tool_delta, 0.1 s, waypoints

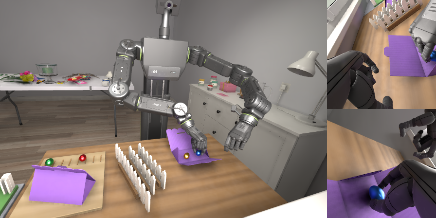R 186 404 572, 5 98 -22, 79 -17 -59, 11, tips 13 23 104, 13 55 105, 6 37 52, -8 35 47, -18 35 43. L 286 338 508, -4 100 5, 73 0 68, 31, tips 12 -9 91, 13 -69 91, 5 -37 62, -9 -33 56, -18 -33 50. Base. Camera 424, 2 35 94, 100 -7 0

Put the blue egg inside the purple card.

R500500501500500499501t500499500i500501500m500500500r500499500l501499501 L500500500500500500501t500500500m500501501r500500500l501500500 B500500500
